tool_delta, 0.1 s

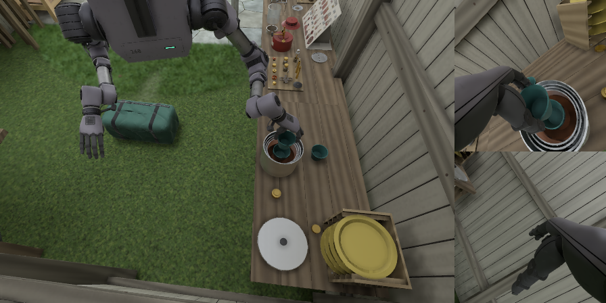R -538 773 474, -11 83 -55, 39 -47 -79, 96, tips 15 -12 123, 26 105 124, 5 106 125, -16 106 122, -40 102 103. L 253 829 557, 0 100 0, -99 0 10, 74, tips 15 -3 125, 25 -92 125, 5 -92 125, -12 -43 55, -28 -40 51. Base. Camera 1867, -1 86 51, 100 2 0

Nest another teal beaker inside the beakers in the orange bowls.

Rt500500500i500500500m500500500r500500500l500500500 L500500517502500499485t501486501i499508500m500506500r500501501l500500500 B500500500
